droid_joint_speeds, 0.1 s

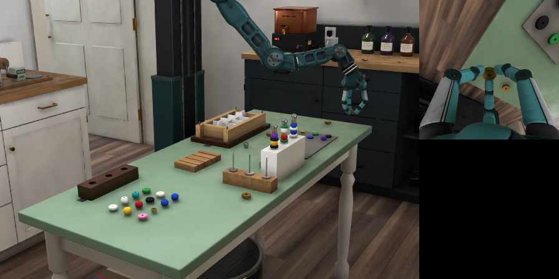R joints -37 33 69 -20 -66 -148, 535 316 89, 0 0 -100, -99 -13 0, 21, tips 0 -18 152, 16 9 153, -17 10 152. Torso joints 762. Base. Camera 1248 -1751 644, -54 79 -30, 83 56 -2

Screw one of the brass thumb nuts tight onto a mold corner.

[0.06, 0.00, 0.00, 0.05, 0.02, -0.05, 0.96, 0.000, 0.000, 0.000, 0.000, 0.000, 0.000, 0.000, 0.000, 0.000, 0.000, -0.138, 0.002, -0.32]
